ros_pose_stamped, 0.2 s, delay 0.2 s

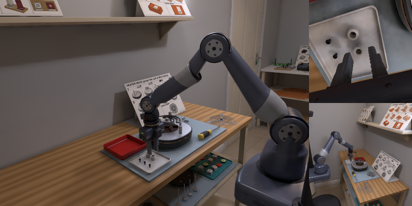R 524 200 62, 1 0 -100, -1 -100 0, 30. Base. Camera -108 803 571, 67 -67 -31, -72 -69 -5
pose: {position: {x: 0.5238, y: 0.2003, z: 0.0616}, orientation: {x: -1.000, y: 0.006, z: -0.004, w: 0.001}}
gripper: {position: 0.0297}
base: {forward: 0.0000, left: 0.0000, turn_left: 0.000}

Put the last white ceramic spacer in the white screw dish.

pose: {position: {x: 0.5467, y: 0.1518, z: 0.1170}, orientation: {x: -1.000, y: 0.006, z: -0.004, w: 0.001}}
base: {forward: 0.0000, left: 0.0001, turn_left: 0.000}
